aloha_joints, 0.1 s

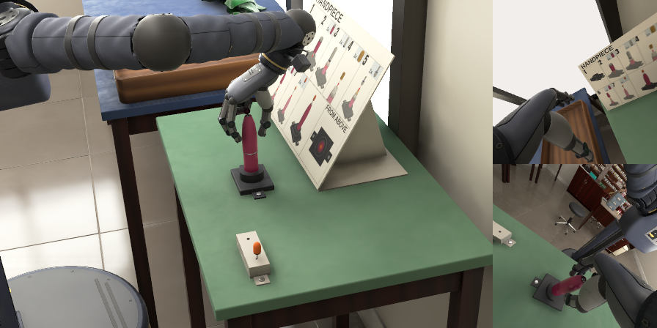R joints 106 55 -118 81 123 -108 -145, 452 -378 114, 0 0 -100, -98 20 0, 34, tips 15 22 125, 24 71 126, 6 72 126, -10 40 66, -21 39 60. L joints 115 15 -82 97 79 -96 80, 508 -23 334, 0 0 -100, -100 0 0, 96, tips 15 12 123, 21 -106 124, 4 -106 125, -13 -107 122, -28 -104 102. Torso joints 606. Base. Camera -37 -1609 822, 31 80 -51, 92 -39 -6
[2.004, 0.266, -1.437, 1.692, 1.375, -1.671, 1.402, 1.00, 0.015, 0.012, 0.123, 0.021, -0.106, 0.124, 0.004, -0.106, 0.125, -0.013, -0.107, 0.122, -0.028, -0.104, 0.102, 1.856, 0.953, -2.065, 1.414, 2.144, -1.878, -2.531, 0.36, 0.015, 0.022, 0.125, 0.024, 0.071, 0.126, 0.006, 0.072, 0.126, -0.010, 0.040, 0.066, -0.021, 0.039, 0.060, 0.606, 0.000, 0.000, 0.000]

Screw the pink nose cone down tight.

[2.007, 0.264, -1.435, 1.688, 1.378, -1.673, 1.400, 1.00, 0.015, 0.012, 0.123, 0.021, -0.106, 0.124, 0.004, -0.106, 0.125, -0.013, -0.107, 0.122, -0.028, -0.104, 0.102, 1.882, 0.916, -2.094, 1.465, 2.048, -1.920, -2.726, 0.36, 0.015, 0.022, 0.125, 0.024, 0.071, 0.126, 0.006, 0.072, 0.126, -0.010, 0.040, 0.066, -0.021, 0.039, 0.060, 0.604, 0.000, 0.000, 0.000]
